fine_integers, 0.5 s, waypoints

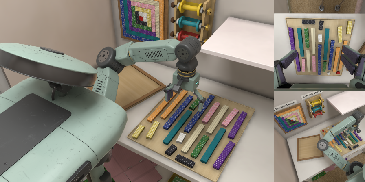R 540 -193 214, 0 0 -100, 0 100 0, 120. Base. Camera -198 -526 939, 62 47 -63, 56 -82 -6
54043,-19253,21364,-15,-31408,7,11994,0,0,0

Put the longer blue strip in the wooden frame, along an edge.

54112,-19235,18327,-13,-31414,7,11997,-4,0,0
